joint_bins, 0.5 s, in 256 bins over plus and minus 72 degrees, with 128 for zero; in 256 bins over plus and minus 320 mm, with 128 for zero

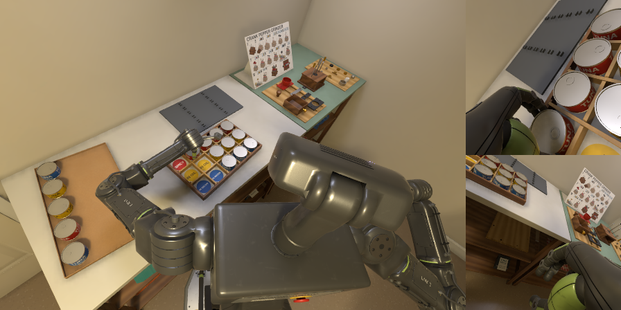R joints -48 49 64 134 88 -73 -15, 276 -399 145, 7 5 -100, 92 38 8, 28, tips 15 25 124, 24 68 125, 6 69 125, -10 40 66, -22 39 59. L joints 50 43 -59 106 29 -84 67, 527 214 45, -1 0 -100, -97 -26 1, 60, tips 15 -8 125, 24 -84 125, 6 -83 125, -10 -43 56, -22 -42 51. Torso joints 458. Base. Camera -90 165 851, 59 -14 -80, -7 -99 12

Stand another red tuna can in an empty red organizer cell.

128 128 128 128 128 128 128 76 128 128 128 128 128 128 128 128 128 128 128 128 128 128 128 128 128 128 128 128 128 128 229 128 134 128 128 122 128 128 120 128 128 129 130 128 129 130 128 128 128 128
